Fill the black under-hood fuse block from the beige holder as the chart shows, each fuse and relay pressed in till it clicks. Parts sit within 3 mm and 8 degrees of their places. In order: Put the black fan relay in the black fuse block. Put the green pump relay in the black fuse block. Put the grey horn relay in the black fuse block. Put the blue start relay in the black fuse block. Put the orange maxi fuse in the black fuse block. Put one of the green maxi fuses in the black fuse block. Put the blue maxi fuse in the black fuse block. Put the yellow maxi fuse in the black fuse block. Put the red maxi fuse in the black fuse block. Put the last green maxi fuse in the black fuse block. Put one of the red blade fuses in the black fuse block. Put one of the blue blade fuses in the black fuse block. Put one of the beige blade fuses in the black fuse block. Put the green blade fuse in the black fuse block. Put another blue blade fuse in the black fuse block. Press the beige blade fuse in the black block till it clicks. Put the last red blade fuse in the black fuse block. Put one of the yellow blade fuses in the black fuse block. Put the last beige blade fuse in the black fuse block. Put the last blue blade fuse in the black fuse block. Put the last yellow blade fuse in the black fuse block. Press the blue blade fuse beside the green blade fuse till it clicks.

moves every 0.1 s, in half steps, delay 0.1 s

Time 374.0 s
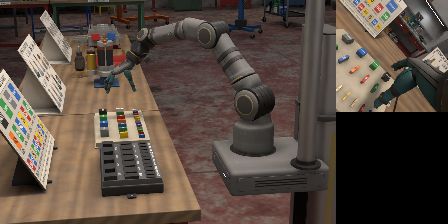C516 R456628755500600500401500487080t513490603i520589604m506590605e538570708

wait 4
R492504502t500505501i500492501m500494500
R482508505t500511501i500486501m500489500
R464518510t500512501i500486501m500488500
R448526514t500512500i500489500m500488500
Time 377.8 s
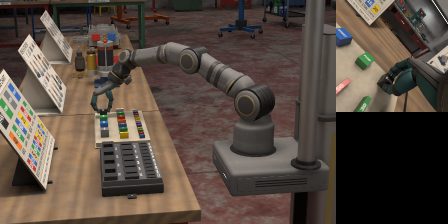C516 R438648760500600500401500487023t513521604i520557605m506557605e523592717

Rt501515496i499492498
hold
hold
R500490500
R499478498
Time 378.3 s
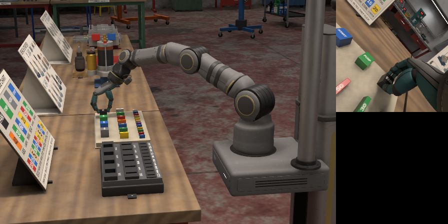C516 R438648760500600500401500487023t513521604i520557605m505557605e523592717

R501456497
R502436490
R505418470
R509410443
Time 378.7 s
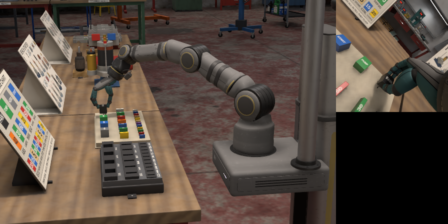C516 R438642760500600500401500487023t513521604i520557605m505557605e524591716

R512424408
R519446377
R521470356
R524486345
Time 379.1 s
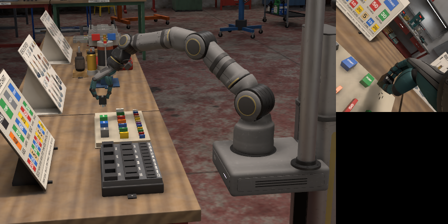C516 R440631746500600501401500487023t513521604i520557605m505557605e528578709

R525494342
R524498340
R524500340
R524500340
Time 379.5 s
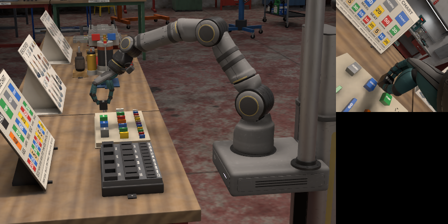C516 R443630723500600501401500487023t513521604i520557605m505557605e536565696

R525500342
R523500343
R523500343
R523500343
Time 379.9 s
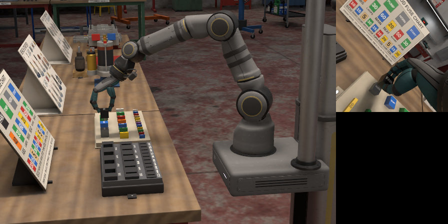C516 R447630698500600501401500487023t513521604i520557605m505557605e543559686

R523500343
R523498343
R523498343
R523498343
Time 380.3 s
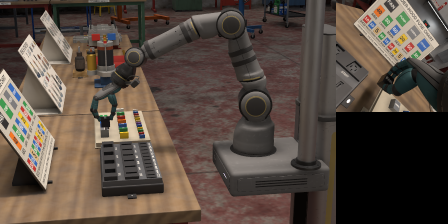C516 R450630675500600501401500487023t513521604i520557605m505557605e549557680

R523500343
R523498341
R523498341
R523498341
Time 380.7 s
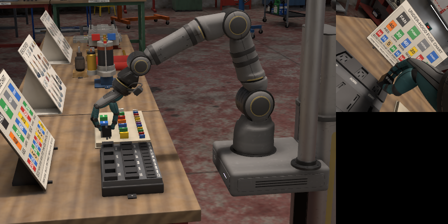C516 R453630651500600501401500487023t513521604i520557605m505557605e551556675

R523500343
R523500346
R523502350
R520502358
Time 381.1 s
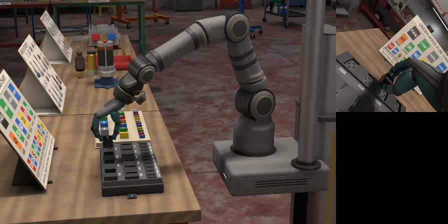C516 R457630627500600501401500487023t513521604i520557605m505557605e548558668

R518510380498500501500
R513516405
R509524439
R506526468
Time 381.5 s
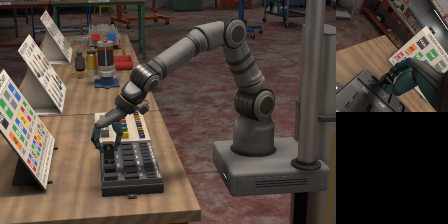C516 R459632608500600500401500487023t513521604i520557605m505557605e545561661

R502522487
R501514497
R498508501
hold
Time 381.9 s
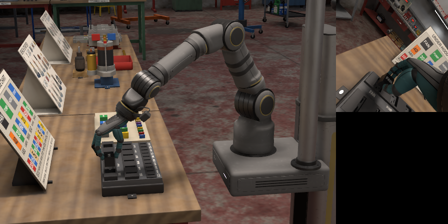C516 R460635605500600500401500487023t513521604i520557605m505557605e543562658

hold
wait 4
R500498504
hold
hold
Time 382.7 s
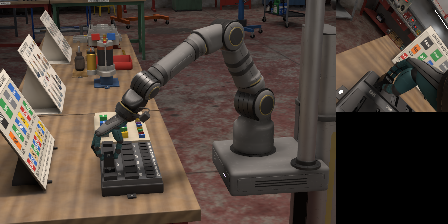C516 R460635606500600500401500487023t513521604i520557605m505557605e543562658

R499498503t500515496m500492497
hold
hold
hold
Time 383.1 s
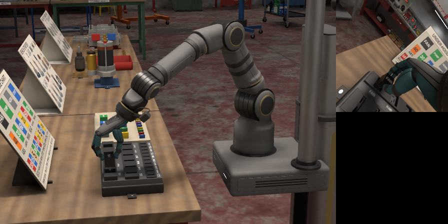C516 R460635606500600500401500487023t512521604i520556605m505557605e543562658

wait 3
R501502502498502501500
R501508502
R501514502
R501518502
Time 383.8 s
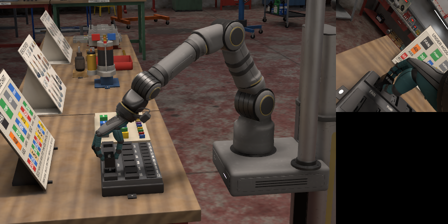C516 R460636606499600500401499488023t512521604i520556605m505557605e544562658

R500520500
R500518500
R500516500
hold
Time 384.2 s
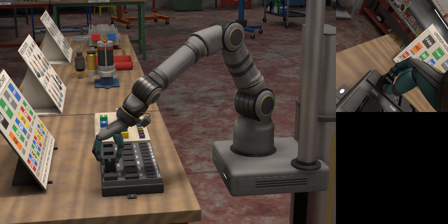C516 R460639606499600499401499488023t512521604i520556605m505557605e543563657

R499506503
R499502503
hold
hold
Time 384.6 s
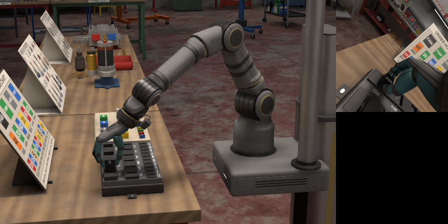C516 R460640606499600499401499488023t512521604i520556605m505557605e543563657

R501502502t502518494i499490497m500490496
R501506502t504529489i498485495m499485494
R501514502t504533486i498483494m499483492
R499524503i498482494
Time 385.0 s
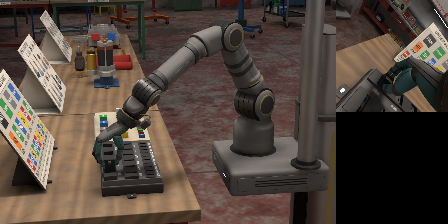C516 R460640606499600499401499488022t512521604i520556605m505556605e543563657

R499530503t504533485
R499534503m500483493
hold
R498524501
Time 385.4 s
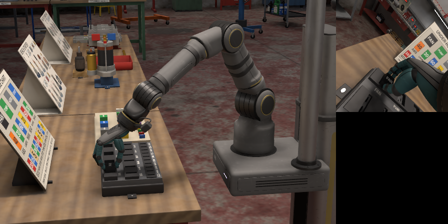C516 R460643606499600499401499488021t512522604i520556605m506556604e542563656

R498508501
R498496501
R498494501
R498494501
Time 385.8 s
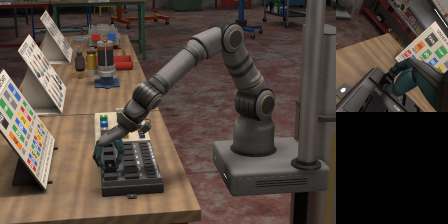C516 R460643606499600499401499488022t512522604i520556605m506556605e542564656

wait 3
Rt502519495i499491498m499491497
R501498502t500501500i500501500m500499500
Rt500499500m500501500
R501496502t500499500i500502500m500502500
R501492502t500499500i500502500m500502500
